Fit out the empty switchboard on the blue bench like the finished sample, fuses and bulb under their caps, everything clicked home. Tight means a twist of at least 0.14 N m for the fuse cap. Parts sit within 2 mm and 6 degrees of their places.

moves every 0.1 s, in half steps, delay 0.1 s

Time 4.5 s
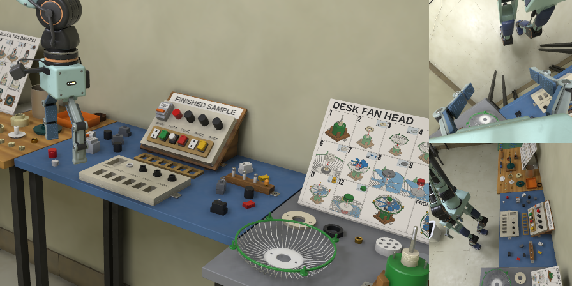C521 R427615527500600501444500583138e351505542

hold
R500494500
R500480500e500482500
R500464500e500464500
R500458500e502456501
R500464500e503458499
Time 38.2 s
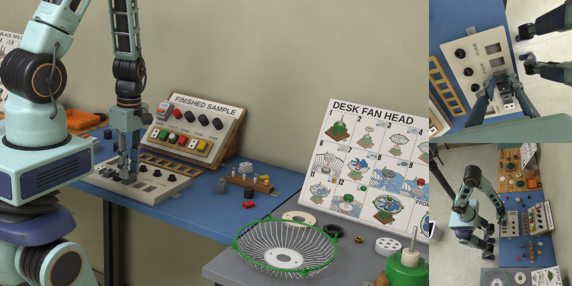C521 R448664618501600500445500416031e438511596

R500516500
R500514500
R500510500
R500506500
hold
hold
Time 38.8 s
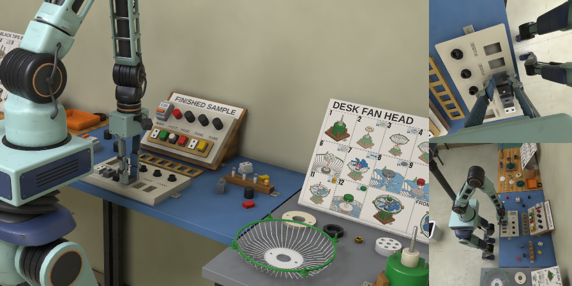C521 R448667618501600500445500416031e439513599

R500504500500500500515
hold
hold
hold
hold
hold
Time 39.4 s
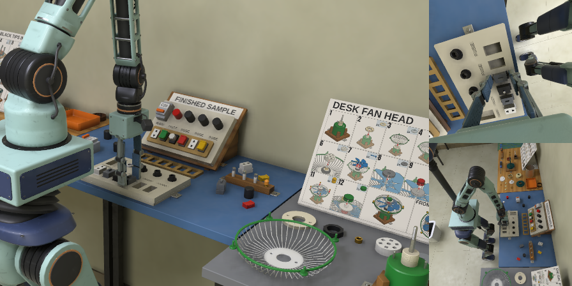C521 R449668618501600500445500416046e439513599

R500490500
R500474500
R516458502500502500500
R544452510500504500500
R572462519500506500500e518490462
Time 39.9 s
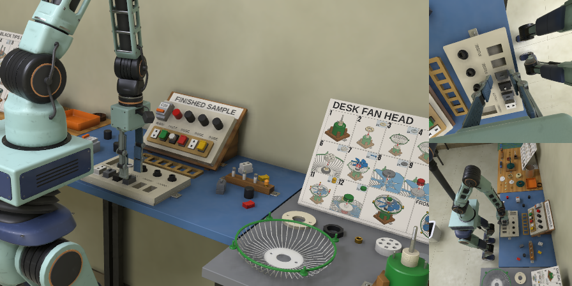C521 R452660619501600500444500417046e438509591

R592478523500512500500e532506481
R600490524499516502500e544518494
R604496526500516500500
R606498527501516498500
R604500526501516498500
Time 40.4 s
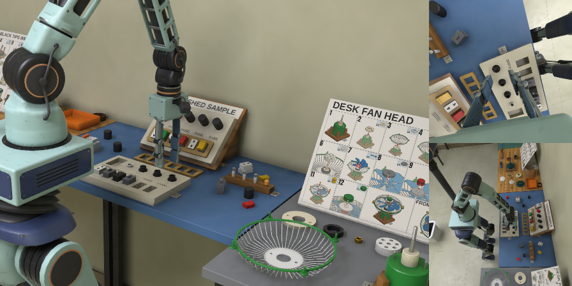C521 R479656626500600500434500425046e449513589

R603498528501516498500
R602498530501518498500
R600498535501518498500
R597500543501516498500
R590500555501516498500
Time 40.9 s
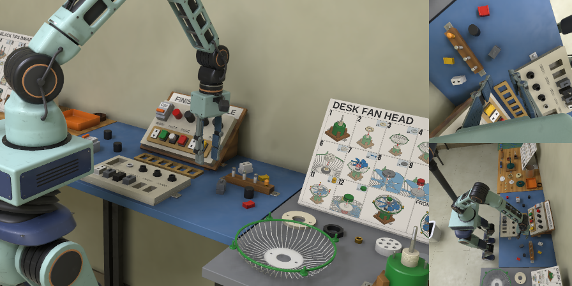C521 R506655635500600500423500436046e462524592

R583500565501516498500
R576502573501516498500
R570504577501514498500
R560510570501510498500
R544520551
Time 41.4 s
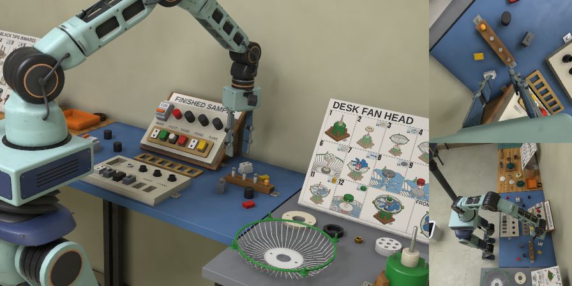C521 R526656654499600499415499447046e470543603

R524520530
hold
R503500503
hold
R500500500
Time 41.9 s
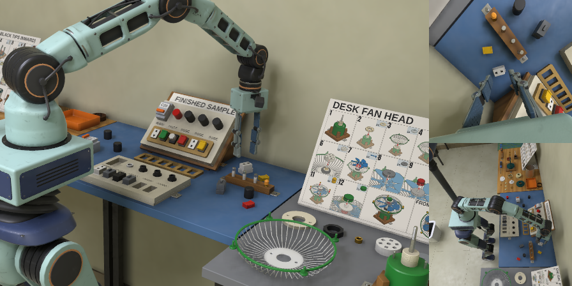C521 R529659658500600500415500447046e472549606

R501506498
R505514498500498500500
R507526499
R506536500500496500500
R503536499
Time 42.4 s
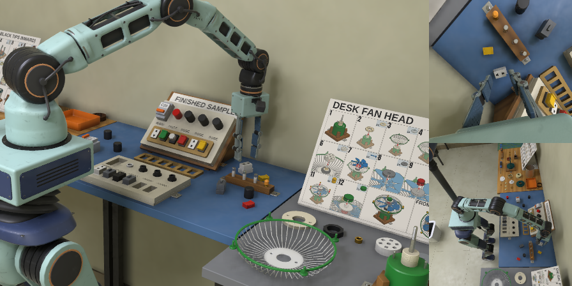C521 R530664657500600500416500446046e473552606

R500530500
R500520500
hold
hold
hold
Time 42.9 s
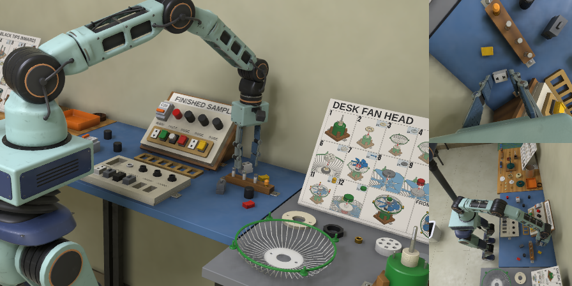C521 R530668657500600500416500445046e474555607

hold
R500500500500500500460
R500500500500500500460
R500500500500500500460
R500500500500500500463
hold
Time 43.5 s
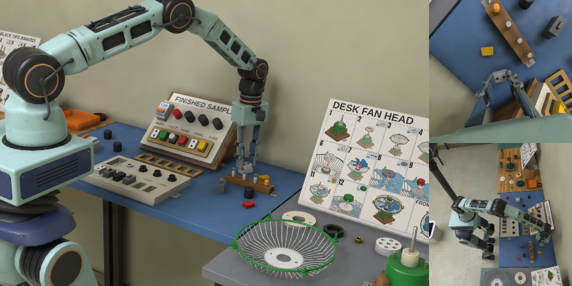C521 R530668657500600500416500445031e474555607

hold
R500488500
R499468497
R491446490500498500500
R477430473500494500500
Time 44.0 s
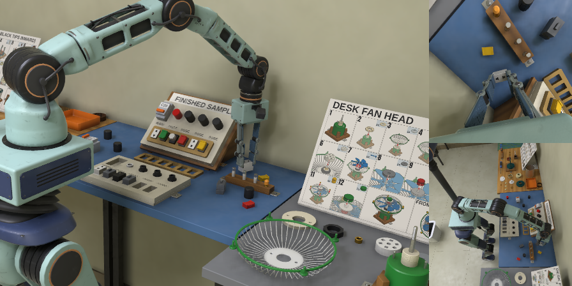C521 R530664657500600500416500445031e473550605

R458434454500490500500
R442456437499486502500
R430480428499486502500
R422494426499486502500
R416498430499484502500
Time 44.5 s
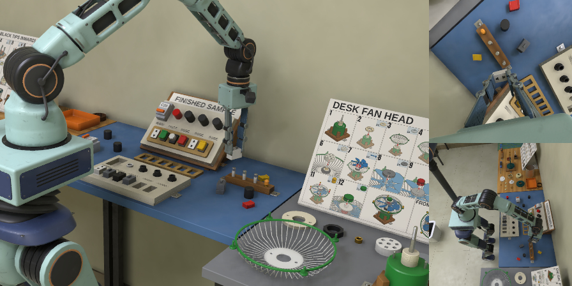C521 R516652642501600501423501437031e464527593

R412500440499484502500
R409500449499486502500
R404500454497486501500
R402500459497484501500
R401500463498484504500
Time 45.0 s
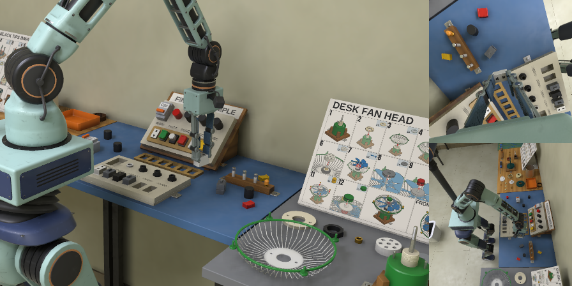C521 R491652627502600500432501426031e452514586

R403502462498486504500
R403504462499486502500
R402510464499486502500
R404520464499488502500
R423530472499492502500
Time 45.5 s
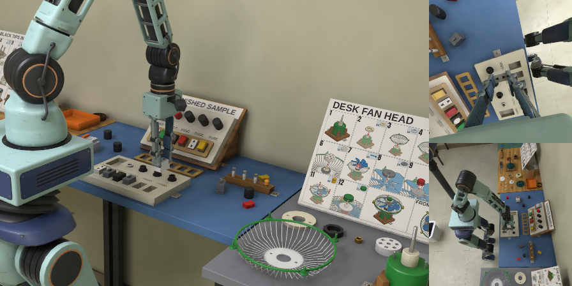C521 R465654617501600500443501418031e441507583

R451540482
R478534491
R494518498
hold
hold
